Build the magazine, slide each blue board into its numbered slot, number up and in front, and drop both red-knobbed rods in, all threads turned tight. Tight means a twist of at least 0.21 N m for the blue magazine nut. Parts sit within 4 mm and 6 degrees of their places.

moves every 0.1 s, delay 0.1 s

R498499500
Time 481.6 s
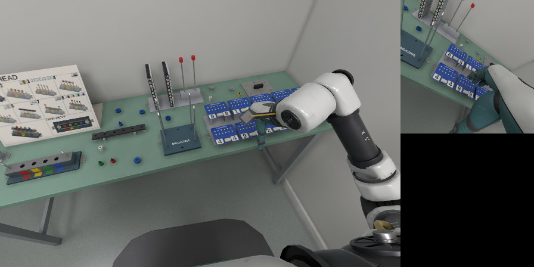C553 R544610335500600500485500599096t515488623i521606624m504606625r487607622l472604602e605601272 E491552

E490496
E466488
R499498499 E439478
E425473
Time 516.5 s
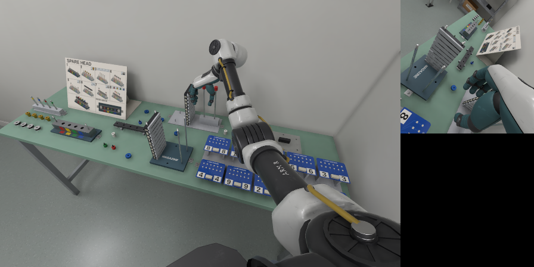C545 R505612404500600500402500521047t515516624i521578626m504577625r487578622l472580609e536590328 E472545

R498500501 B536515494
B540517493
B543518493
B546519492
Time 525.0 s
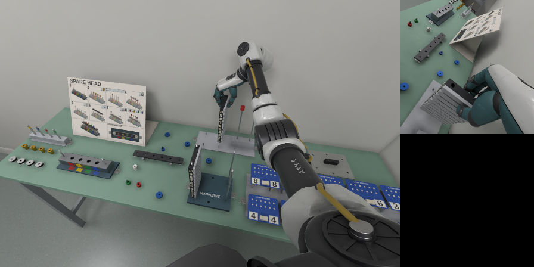C546 R528617406500600500402500521017t517529625i521561626m504560625r487558622l472558609e550587327 E472545

R496495496500500500500t498520494r501497499 B510528485
R496496497 B512534482
B514541478
B516546475
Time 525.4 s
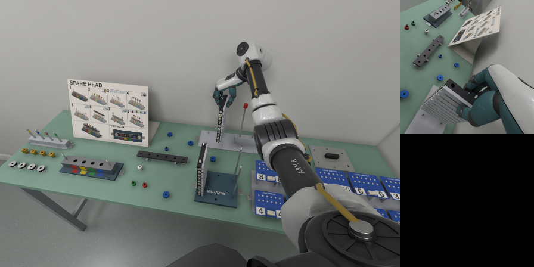C546 R528617406500600500402500521017t516529625i521561626m504560625r488559622l472558609e550587327 E472545

B518550473
B520556470
B521559468
B523563466
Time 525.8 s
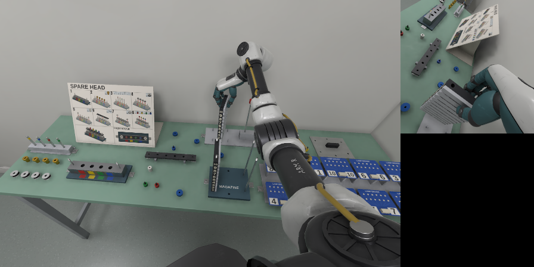C546 R528617407500600500402500521017t516529625i521561626m504560625r488559622l472558609e550587328 E472545

B524566465
Rt497520493 B525569463
B525568463
B525569463
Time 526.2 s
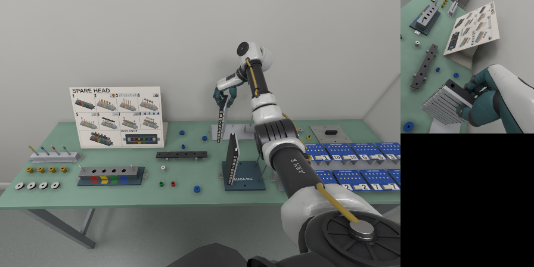C546 R528617407500600500402500521017t516529625i521561626m504560625r488559622l472558609e551587328 E472545

B525570462
B525569463
B525567464
B523563466
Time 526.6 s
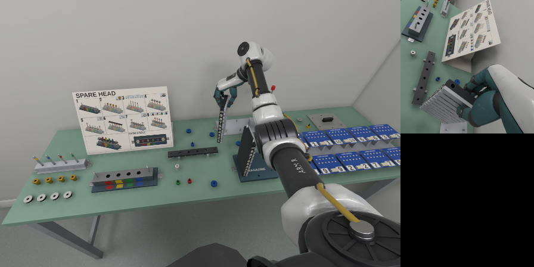C546 R529617407500600500402500521017t516529625i521561626m504560625r488559622l472558609e552587328 E472545

B523562466
B521558468
B519553472
B517548475
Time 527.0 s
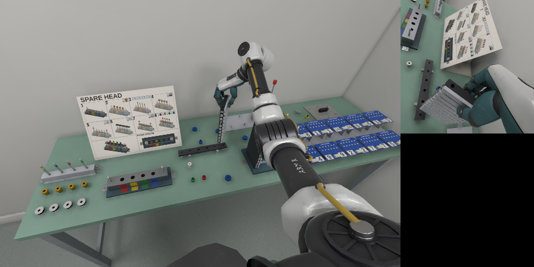C546 R529617407500600500402500521017t516529625i521561626m504560625r488559622l472558609e552587328 E472545

B515543477
B513537479
B510530484
B508524487
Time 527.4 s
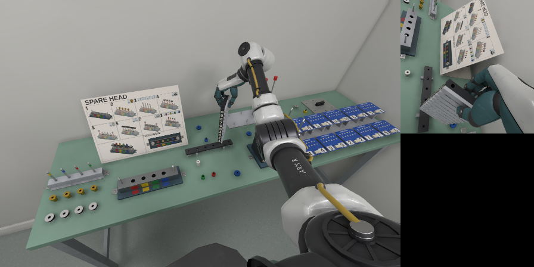C546 R529617407500600500402500521017t516529625i521561626m504560625r488559622l472558609e553587328 E472545

B505517491
B503510495
hold
hold
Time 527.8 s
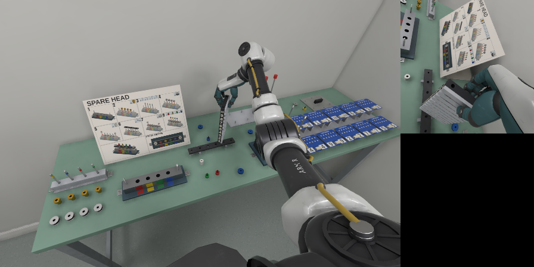C546 R530617407500600500402500521017t516529625i521561626m504560625r488559622l472558609e553587328 E472545

hold
hold
hold
hold
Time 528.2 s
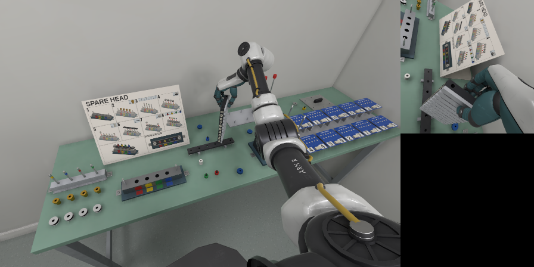C546 R528617407500600500402500521017t516529625i521561626m504560625r488559622l472558609e551587327 E472545

hold
hold
Rt496520494i499489496
hold
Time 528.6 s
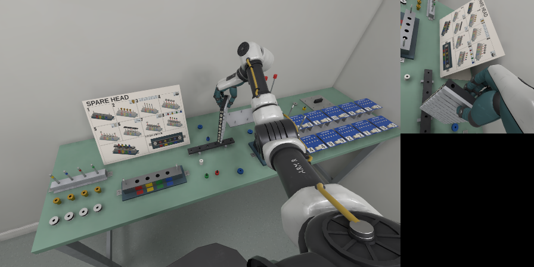C546 R529617407500600500402500521017t516529625i521561626m504560625r488559622l472558609e551587327 E472545

hold
R503493498500502500500
R507488498500505500500
R516479500500511500500
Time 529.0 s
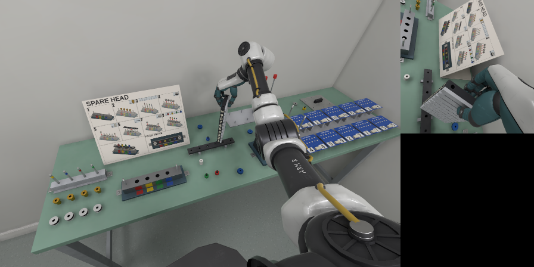C546 R530616407500600500403500524017t515528625i521560626m504560625r488559622l472558609e553587327 E472545

R523473501500516500500
R528468501500518500500
R528467501500519500500
R528466501500520500500
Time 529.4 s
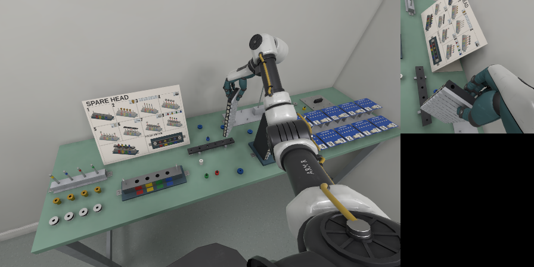C546 R540605408500600499411500545017t515528625i521560626m504560625r488559622l472558609e561586326 E472545

R527467501500521500500
R526469500500521499500
R525470500501520499500
R525471500501520500500
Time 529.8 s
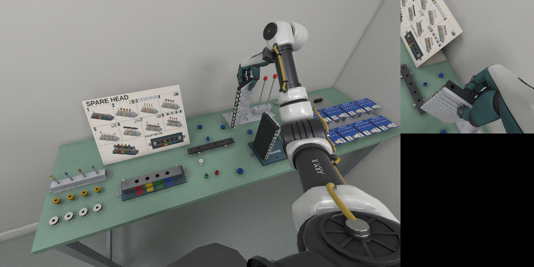C546 R551594409500600500428500569017t515528625i521560626m504560625r488559622l472558609e568584325 E472545

R525471499500520500500
R525472499500521500500
R523473498500520500500
R523473498500520500500t498520493i500490497m500496498r500496498
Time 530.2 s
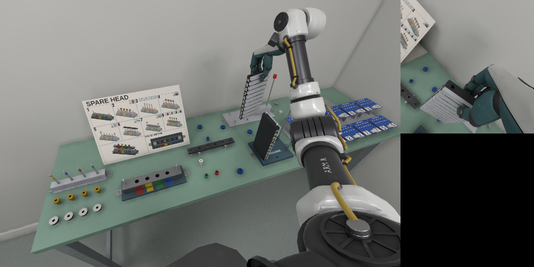C546 R561584410500600500450500586017t515528625i521560626m504560625r488559622l472558609e572580324 E472545

R522474498500520500500
R521476498500520499500
R521477497500520499500
R520478497500520499500
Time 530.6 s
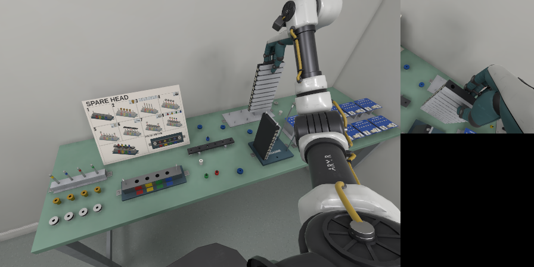C546 R570576410500600500475500597017t515528625i521560626m504560625r487559622l472558609e572577325 E472545

R521479496500521500500
R520480496500520500500
R520480496500520500500
R518482495500520499500
